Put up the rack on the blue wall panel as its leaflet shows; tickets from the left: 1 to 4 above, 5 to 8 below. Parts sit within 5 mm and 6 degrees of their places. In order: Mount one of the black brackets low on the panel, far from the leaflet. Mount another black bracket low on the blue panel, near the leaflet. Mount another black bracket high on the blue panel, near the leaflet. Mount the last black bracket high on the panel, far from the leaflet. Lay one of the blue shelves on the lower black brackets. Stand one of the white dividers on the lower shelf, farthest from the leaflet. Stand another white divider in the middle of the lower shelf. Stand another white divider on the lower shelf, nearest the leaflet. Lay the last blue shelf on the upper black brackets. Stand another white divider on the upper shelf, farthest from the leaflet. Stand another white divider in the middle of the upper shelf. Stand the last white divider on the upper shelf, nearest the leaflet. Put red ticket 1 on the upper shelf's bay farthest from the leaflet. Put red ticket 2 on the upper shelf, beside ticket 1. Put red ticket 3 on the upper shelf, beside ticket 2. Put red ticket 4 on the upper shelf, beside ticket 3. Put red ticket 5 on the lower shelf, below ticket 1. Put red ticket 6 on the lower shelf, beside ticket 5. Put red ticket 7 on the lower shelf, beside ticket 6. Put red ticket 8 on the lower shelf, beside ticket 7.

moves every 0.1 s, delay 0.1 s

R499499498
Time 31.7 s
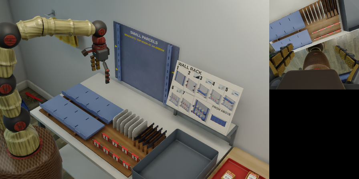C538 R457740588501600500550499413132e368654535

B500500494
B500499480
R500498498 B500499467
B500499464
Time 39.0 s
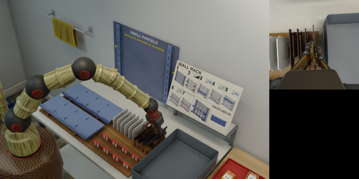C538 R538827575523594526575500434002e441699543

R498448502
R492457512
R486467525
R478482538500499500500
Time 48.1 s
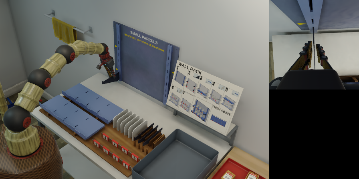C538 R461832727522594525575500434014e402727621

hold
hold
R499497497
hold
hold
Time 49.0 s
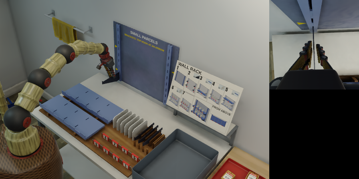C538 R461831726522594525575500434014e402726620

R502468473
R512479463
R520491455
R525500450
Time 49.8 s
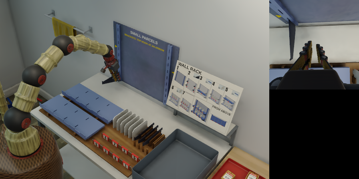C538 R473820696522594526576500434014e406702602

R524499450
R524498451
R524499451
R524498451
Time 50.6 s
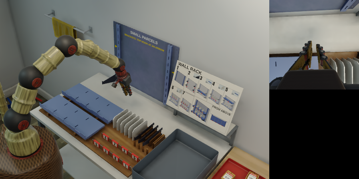C538 R493820656522594526576500435014e415692581

R524499451
R524498451
R525498451
R525499451
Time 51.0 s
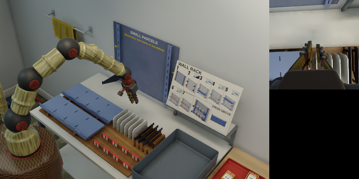C538 R504820635523594526575500434014e420690571

R524499451
R523499451
R524498451
R524499450
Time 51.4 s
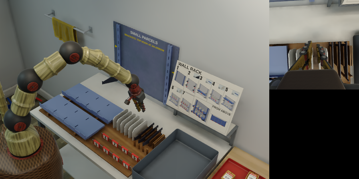C538 R514821615523594526575500434014e425690561

R524499451
R524500451
R524501452
R520506459
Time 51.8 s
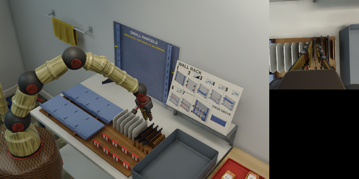C538 R525821595523594526575500434014e430691551

R515513468
R508518481
R503518492
R499510499500500499500
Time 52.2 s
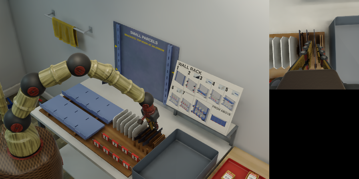C538 R532826581522594526575500434014e436696545

hold
hold
hold
hold
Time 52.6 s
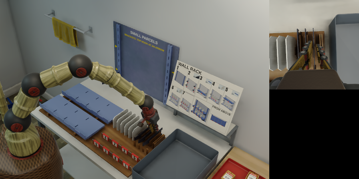C538 R532829580523594526575500434014e437697545

R500499500
R500500500
R499500501
R499499501
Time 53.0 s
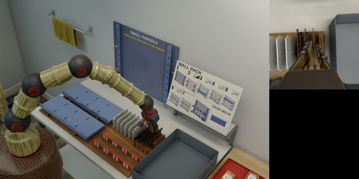C538 R532830581523594526575500434014e437697545

hold
hold
R499500500
R499506500
R499513500
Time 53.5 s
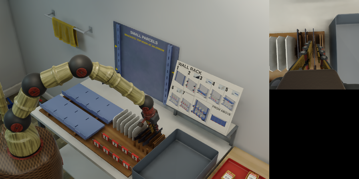C538 R532830581523594526575500434014e437698545

R499516500
R499515500
R498511499
R498506499
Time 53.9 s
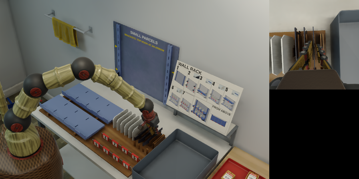C538 R532836581523594526575500434014e440702546

hold
hold
hold
hold
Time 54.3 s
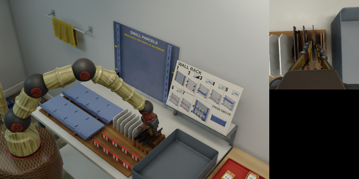C538 R532838581523594526575500434014e440703546

hold
R498498499
hold
hold
hold
R499498500500500500486
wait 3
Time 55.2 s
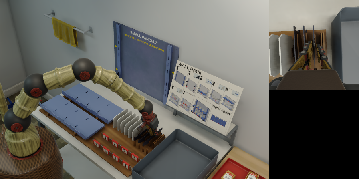C538 R532838581523594526575500434014e440702546

hold
hold
hold
hold
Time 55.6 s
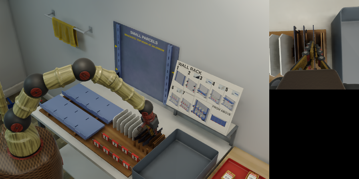C538 R532838581523594526575500434003e440702546

hold
hold
R499486499
R499473499
R500457500
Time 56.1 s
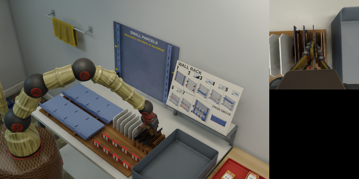C538 R532837581523594526575500434002e439702546

R499450500
R500446500
R499448502500501500500
R499457514500503500500
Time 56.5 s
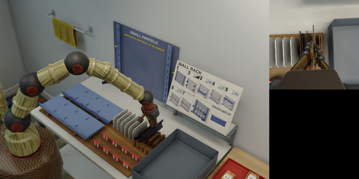C538 R532818581523594526575499434002e432691544

R498468529500505500500
R496485544500507501500
R496496553501508500500
R495502556501509500500
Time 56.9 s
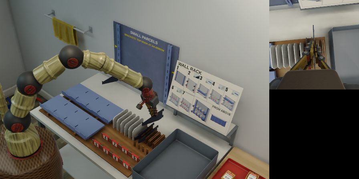C538 R531805591525594524570500429002e428686549

R494501555501509500500
R495499554501509500500
R494501554501509500500
R495501554501510500500
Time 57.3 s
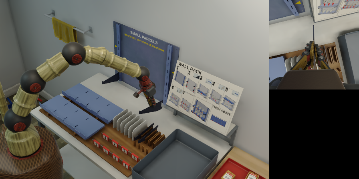C538 R530807615527594521560500420002e428690561

R495501554501510500500
R496501552501509500500
R496501549501508499500
R496500539502506499500
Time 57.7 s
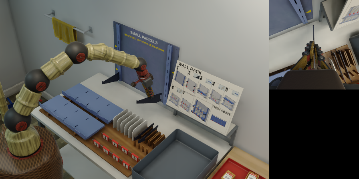C538 R528809639529594517548501412002e428697575

R496499527502505499500
R498497512
R499497502e507506508
Re506506505
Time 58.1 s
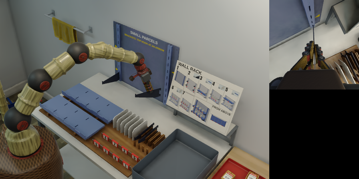C538 R527809652531594516542501409002e428702582

hold
R500499499
R502506500
R504514502
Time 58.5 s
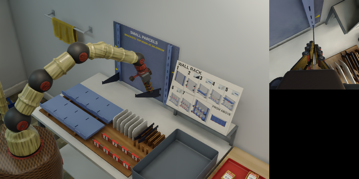C538 R527809652531594516542502409002e428701582

R507526503500500501500
R510531505
R510530505
R509522504
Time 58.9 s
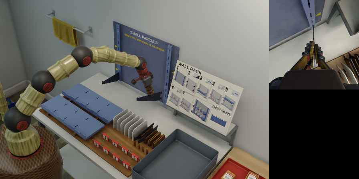C538 R530820654530594516542502409002e433710585

R508513503
R507507503
hold
R501500499
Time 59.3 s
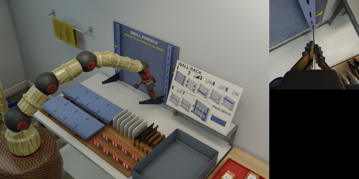C538 R534828656530594516542502409002e436718587

hold
R499497498
hold
R499497499
hold
R500496499
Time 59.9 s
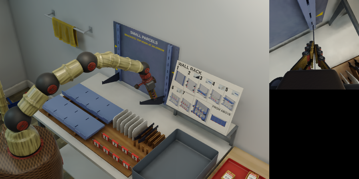C538 R535828656531594516542502409002e437718587

hold
R499497498
hold
hold
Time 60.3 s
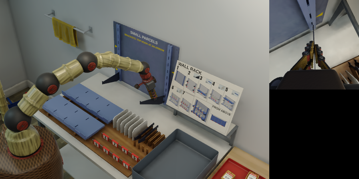C538 R535828656531594516542502409002e437718587

R502497500
R505498502500500499500
R505499502
R502499502501500499500
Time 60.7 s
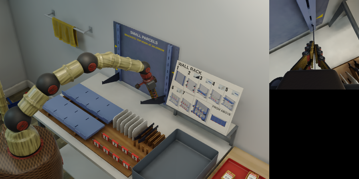C538 R536828657531594516542502409002e437719588

hold
R499495501
R499497501
R499498501501500500500
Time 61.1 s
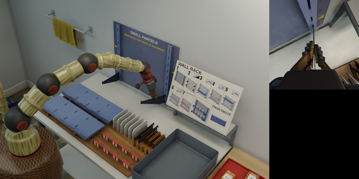C538 R537828658531594517542502409002e437720588

R499498501502499500500
R499497500502498500500
R501497496501492500500
R504497491500485500500
